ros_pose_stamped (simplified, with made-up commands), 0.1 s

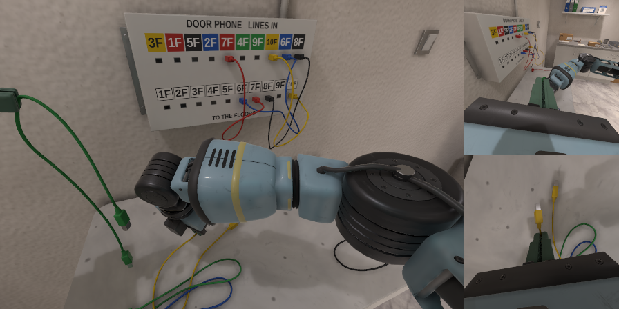R 551 97 807, 28 -14 -95, -43 -90 0, 3. L 447 265 1149, 53 -83 -19, -85 -51 -17, 2. Base. Head 2 31. Camera 241 3 1207, 86 3 -51, 3 -100 0
right_pose: {position: {x: 0.5508, y: 0.0974, z: 0.8069}, orientation: {x: 0.963, y: -0.220, z: 0.153, w: 0.037}}
right_gripper: {position: 0.0030}
left_pose: {position: {x: 0.4470, y: 0.2649, z: 1.1486}, orientation: {x: 0.643, y: -0.426, z: 0.583, w: 0.256}}
left_gripper: {position: 0.0025}
base: {forward: 0.0000, left: 0.0000, turn_left: 0.000}
head: {pan: 0.035, tilt: 0.540}

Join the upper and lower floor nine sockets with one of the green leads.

right_pose: {position: {x: 0.5600, y: 0.1103, z: 0.7859}, orientation: {x: 0.974, y: -0.161, z: 0.160, w: 0.026}}
right_gripper: {position: 0.0000}
left_pose: {position: {x: 0.4469, y: 0.2648, z: 1.1486}, orientation: {x: 0.643, y: -0.426, z: 0.583, w: 0.256}}
left_gripper: {position: 0.0002}
base: {forward: 0.0000, left: 0.0001, turn_left: 0.000}
